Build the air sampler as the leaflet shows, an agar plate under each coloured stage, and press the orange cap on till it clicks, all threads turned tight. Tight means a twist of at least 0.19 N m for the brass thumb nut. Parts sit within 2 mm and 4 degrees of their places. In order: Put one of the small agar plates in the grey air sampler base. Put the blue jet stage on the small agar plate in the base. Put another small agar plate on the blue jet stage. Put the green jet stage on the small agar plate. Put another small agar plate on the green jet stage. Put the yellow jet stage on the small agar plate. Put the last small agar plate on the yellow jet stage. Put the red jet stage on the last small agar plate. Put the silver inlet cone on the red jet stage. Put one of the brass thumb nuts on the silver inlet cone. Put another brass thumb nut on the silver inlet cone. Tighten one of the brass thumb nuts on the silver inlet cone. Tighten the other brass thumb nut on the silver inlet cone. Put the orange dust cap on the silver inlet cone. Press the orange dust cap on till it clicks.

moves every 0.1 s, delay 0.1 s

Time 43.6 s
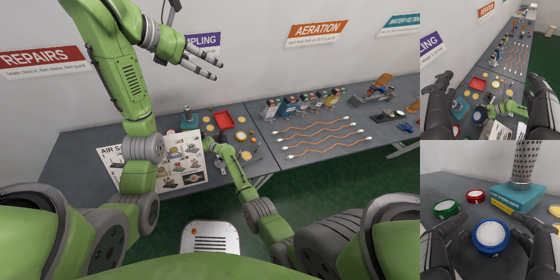C555 R475672372427535559563500578071t518457646i518544646m482544646r482456647e542631263 L492549357566557549560500420126t518574647i518426647m482426647r482574647e451585301

Rt500505500i500495500m500501500r500499500
Ri500495501m500501500r500499500
Rt500504501
Rt500504500
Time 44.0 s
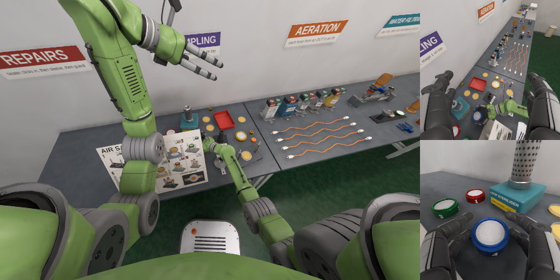C555 R475673372427535559563500577054t518464646i518534646m482543647r482458647e542631263 L492549357566557549560500420126t518574647i518426647m482426647r482574647e451585302

Rt500502500i500497499m500495500r500505500
Rt500502499i500495498m500493499r500507499
Rt500503499i500494498m500491499r500509499
Ri500495499
Rt500502500i500497500
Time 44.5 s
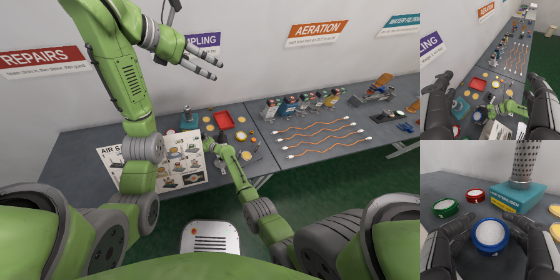C555 R475673372427535559563500577044t518468646i518528645m482542646r482459646e542631263 L492549357566557549560500420126t518574647i518426647m482426647r482574647e451585301

hold
hold
R500493499
R500485499
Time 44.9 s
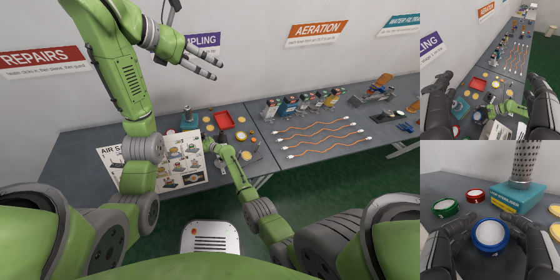C555 R475673372427536559563500577039t518470646i518525645m482542646r482459646e542631263 L492549357566557549560500420126t518574647i518426647m482426647r482574647e451585301

R500475499
R500467499
R500459499
R500453499
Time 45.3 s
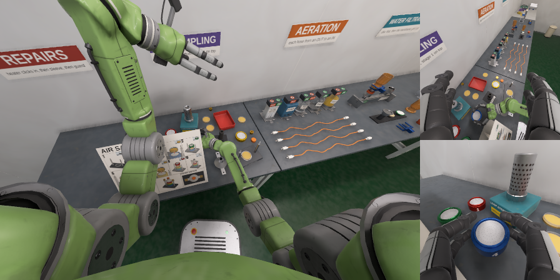C555 R475661372428536559563500577039t518470646i518525645m482542646r482459646e542629261 L492549357566557549560500420126t518574647i518426647m482426647r482574647e451585301

R500448500
R500446500
R500446499
R500447499
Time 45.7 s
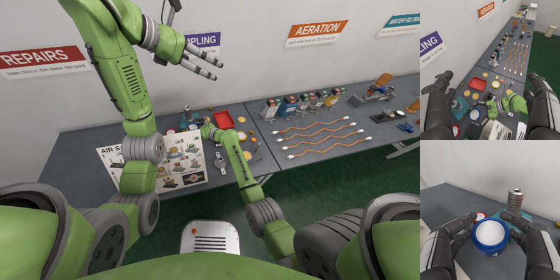C555 R475639372428536559563500577039t518470646i518525645m482542646r482459646e542624260 L492549357566557549560500420126t518574647i518426647m482426647r482574647e451585301

R500446499
R501446499
R501448499
R500451499
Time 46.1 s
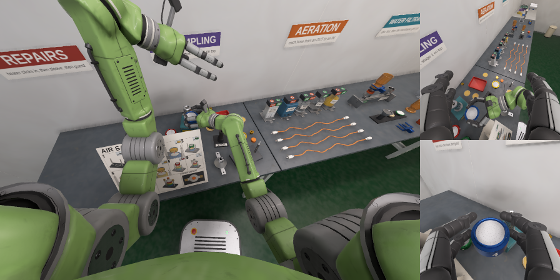C555 R475617372428536559563500577039t518470646i518525645m482542646r482459646e542617263 L492549357566557549560500420126t518574647i518426647m482426647r482574647e451585301

R500457499
R500465499
R500474499
R500481499
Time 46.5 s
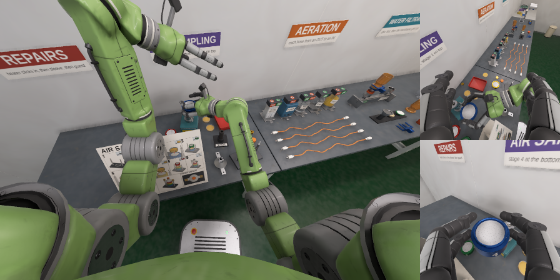C555 R475600372428535559563500577039t518470646i518525645m482542646r482459646e540611267 L492549357566557549560500420126t518574647i518426647m482426647r482574647e451585301

R500491499
hold
hold
hold
B502493500
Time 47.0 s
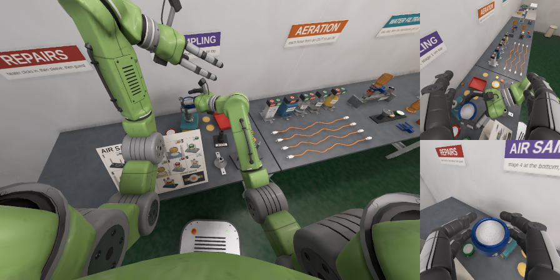C555 R475597372427535559563500577039t518470646i518525645m482542646r482459646e540609268 L492549357566557549560500420126t518574647i518426647m482426647r482574647e451585301

B505480500
B509466501
B513455500
B515447500
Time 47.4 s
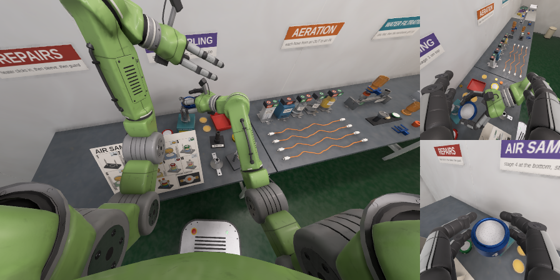C555 R477597372428536559563500577039t518470646i518525645m482542646r482459646e541609268 L493549358566557549560499420126t518574647i518426647m482426647r482574647e452585302

B516442500
B516442500
B515446500
B512454500
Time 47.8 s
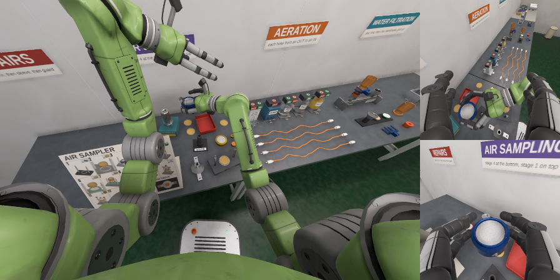C555 R475597372427535559563501577039t518470646i518525645m482542646r482459646e536609267 L492549357565557549560500420126t518574647i518426647m482426647r482574647e446585300

B510464500
B507477500
hold
hold
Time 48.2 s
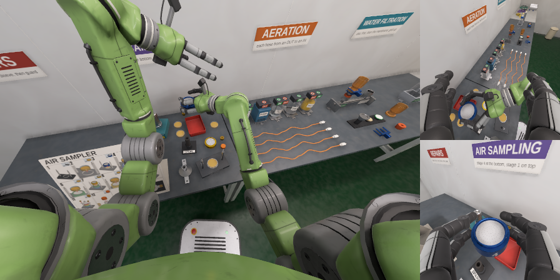C555 R474596372427535559563501578039t518470646i518525645m482542646r482459646e537609268 L491549357565558549560500420126t518574647i518426647m482426647r482574647e447585301

hold
hold
hold
R506499500500500500500
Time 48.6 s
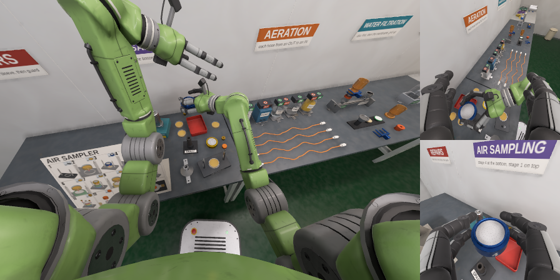C555 R476596372428536559563500577039t518470646i518525645m482542646r482459646e542609269 L492549357566557549560500420126t518574647i518426647m482426647r482574647e452585302

hold
hold
hold
hold
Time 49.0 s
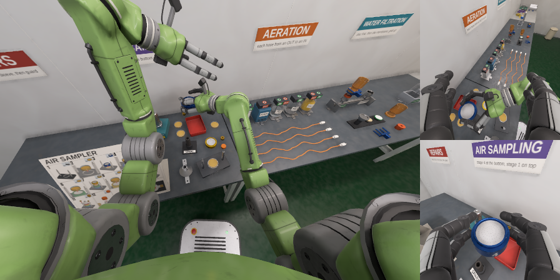C555 R475596372428536559563500578039t518470646i518525645m482542646r482459646e539609268 L492549357566557549560500420126t518574647i518426647m482426647r482574647e450585301

hold
hold
hold
R505503495500499500500
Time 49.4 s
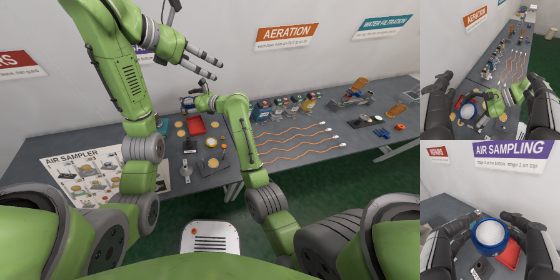C555 R475596372428536559563500578039t518470646i518525645m482542646r482459646e540609268 L492549357566557549560500420126t518574647i518426647m482426647r482574647e451585301

R508507490500498500500
R511512484500496500500
R514517480500494500500
R519523476500491500500
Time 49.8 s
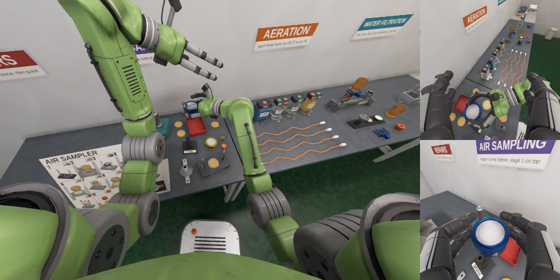C555 R479601367425536556560500580039t518470646i518525645m482542646r482459646e542611265 L492549357566557549560500420126t518574647i518426647m482426647r482574647e451585301

R522528472500488500500
R523532470500486500500
R524534470500484500500
R523535471500482500500
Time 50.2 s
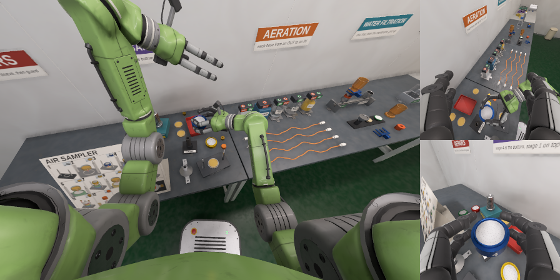C555 R488613355417536542545500589039t518470646i518525645m482542646r482459646e546615257 L492549358566557549560500420126t518574647i518426647m482426647r482574647e450585302

R521536472500481501500
R520538474500481500500
R519540475500481500500
R518543477500482500500
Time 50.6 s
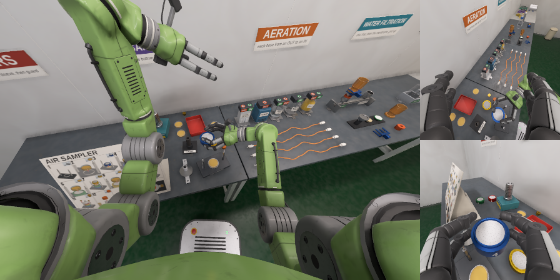C555 R496629343408535519520499598039t518470646i518525645m482542646r482459646e549619255 L492549358566557549560500420126t518574647i518426647m482426647r482574647e450585302

R516545480500483500500
R513545484499485499500
R510543487499487499500
R506539491500490499500
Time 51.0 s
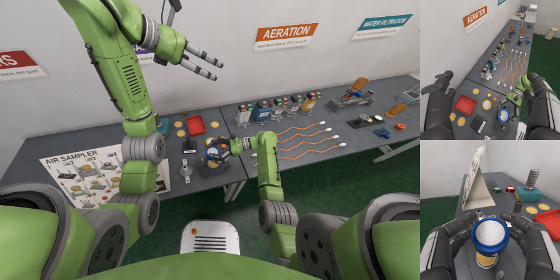C555 R503648335406535497497500600039t518470646i518525645m482542646r482459646e551621259 L492549358566557549560500420126t518574647i518426647m482426647r482574647e450585302

R503531495500494500500
R501523497500496499500
R500515498
R500508498
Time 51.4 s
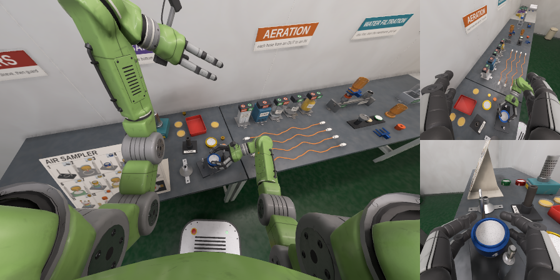C555 R504661333407535488487500599039t518470646i518525645m482542646r482459646e552623265 L492549357566557549560500420126t518574647i518426647m482426647r482574647e450585301

R500502499
hold
hold
R498502499
R497506499
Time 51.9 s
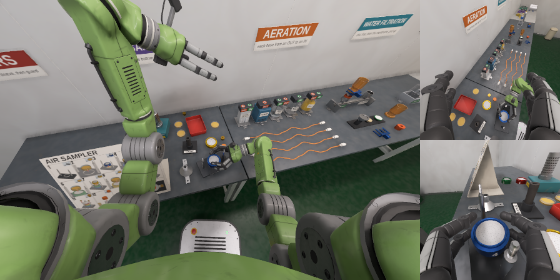C555 R504662333407536488487500599039t518470646i518525645m482542646r482459646e552624265 L492549357566557549560500420126t518574647i518426647m482426647r482574647e450585301

R498509499
R499509499
R500508499
R500505499501500500500
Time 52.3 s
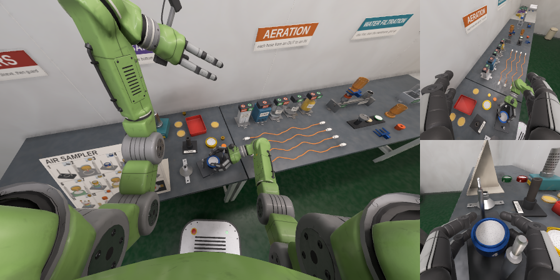C555 R503666333407536488487500599039t518470646i518525645m482542646r482459646e552625266 L492549357566557549560500420126t518574647i518426647m482426647r482574647e450585301

R500503499
hold
hold
hold
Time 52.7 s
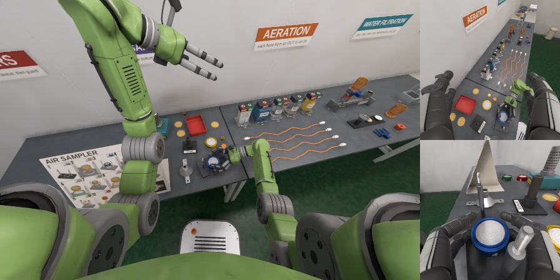C555 R503668333407536488487500599039t518470646i518525645m482541646r482459646e552625266 L492549358566557549560500420126t518574647i518426647m482426647r482574647e450585302

hold
hold
R501500499
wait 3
Rt500498501i500502501m500494500r500506500
Rt500491501i500511501m500500501r500500501
Rt500483501i500521501m500506500r500493500
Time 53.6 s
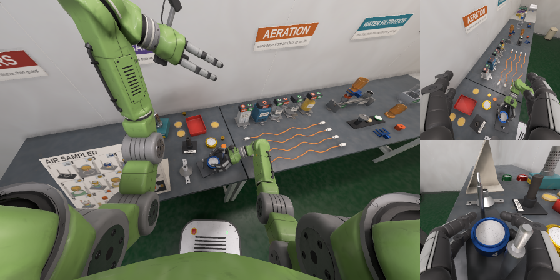C555 R503668333407536488487500599041t518469646i518526646m482542646r482459646e552625266 L492549358566557549560500420126t518574647i518426647m482426647r482574647e450585302

Rt500482500i500522501m500508500r500491500
Ri500516500m500508500
Rm500505500
Rm500502500
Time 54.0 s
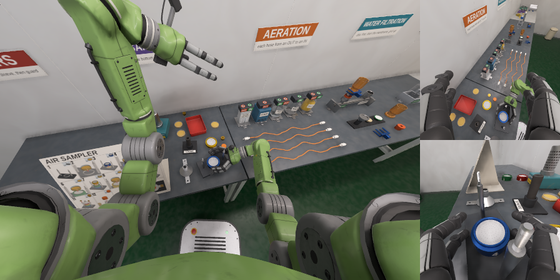C555 R503668333407536488487500599082t518450647i518548647m482549647r482451647e552625266 L492549357566557549560500420126t518574647i518426647m482426647r482574647e450585301

hold
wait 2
R500493499
R500485499500501500500
R500477501500503500500
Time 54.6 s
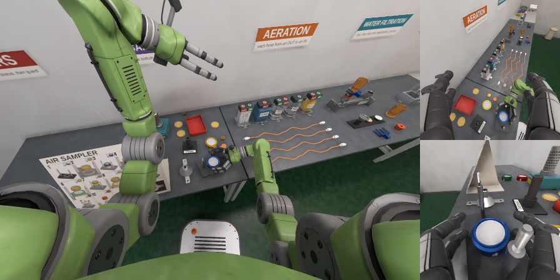C555 R503667333407536488487500599084t518450647i518550647m482550647r482450647e552625266 L492549357566557549560500420126t518574647i518426647m482426647r482574647e450585301

R500470504500505500500t500504500i500497500m500498500r500503500
R500464512500507499500t500507500i500495500m500496500r500505500
R500461520500509499500t500506500i500495500m500495500
R501464530500511499500t500503500i500495500m500495500r500505500
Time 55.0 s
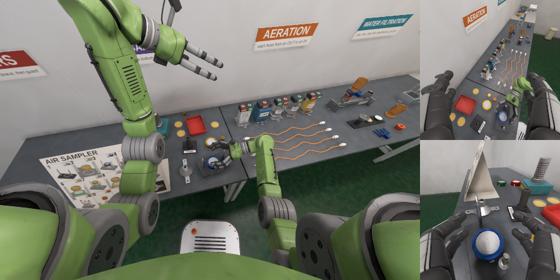C555 R503655336407537495495500600079t518453647i518548647m482549647r482452647e552622263 L492549357566557549560500420126t518574647i518426647m482426647r482574647e450585302

R502471539500513499500i500496500m500495500r500505500
R502478545500515499500m500496500
R502485548500516498500t500502500
R502491550500517498500t500503500i500494500m500494500r500506500
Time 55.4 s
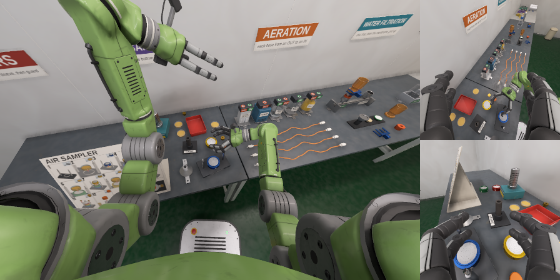C555 R504642352408538512513500599071t518456647i518543647m482543647r482457647e552619268 L492549358566557549560500420126t518574647i518426647m482426647r482574647e450585302

R502495550500518498500t500502500i500499500m500499500r500501500
R502500550500518497500r500499500
R502504550500518497500i500502500
R503508549500518498500
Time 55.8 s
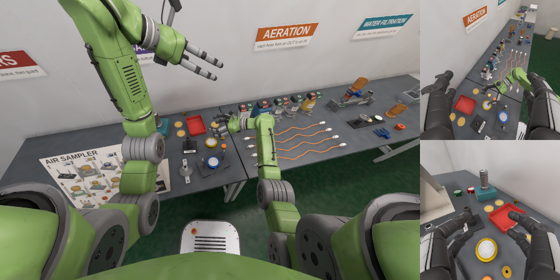C555 R505640375415541533536500593066t518458647i518540647m482541647r482460647e552617277 L492549357566557549560500420126t518574647i518426647m482426647r482574647e450585301

R503513549499518498500
R502521545499517498500
R502528540500515498500
R501536531500514498500
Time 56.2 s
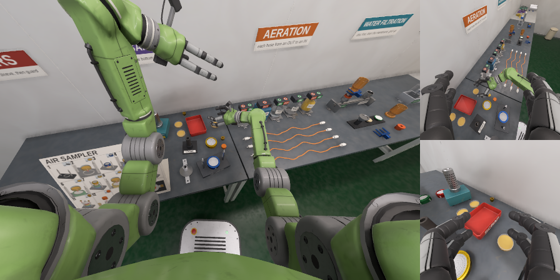C555 R506646396426544552558501582067t518458647i518541647m482541647r482458647e550614286 L492549357566557549560500420126t518574647i518426647m482426647r482574647e450585301

R501540522499512498500
R500540513499509498500
R500533506500507498500
R501526501
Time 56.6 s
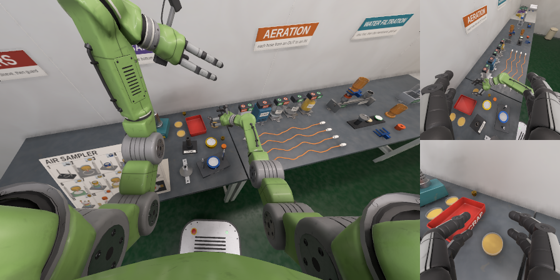C555 R507661407436546562570501571067t518458647i518542647m482541647r482458647e548615293 L492549357566557549560500420126t518574647i518426647m482426647r482574647e451585301

R501518498500502499500
R500509498
R500503498500501500500
hold
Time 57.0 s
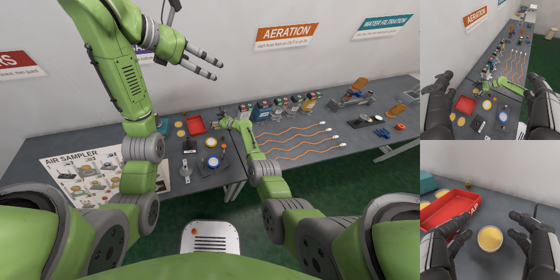C555 R507669408440547564573500569067t518458647i518542647m482541647r482458647e547616294 L492549357566557549560500420126t518574647i518426647m482426647r482574647e451585301

hold
hold
hold
R500503499
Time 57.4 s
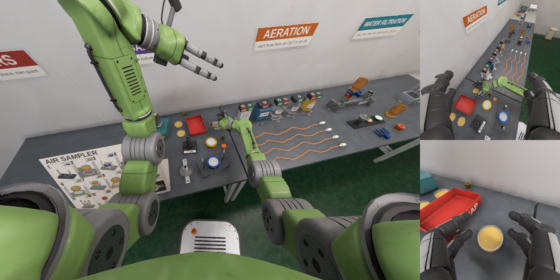C555 R507670408440547565573500568067t518458647i518542647m482541647r482458647e547617294 L492549357566557549560500420126t518574647i518426647m482426647r482574647e451585301

R500508499t500503500i500497500m500497500r500503500
R500509499t500508500i500492500m500492500r500508500
R500507499t500512500i500488500m500488500r500512500
R500504498t500512500i500488500m500488500r500512500
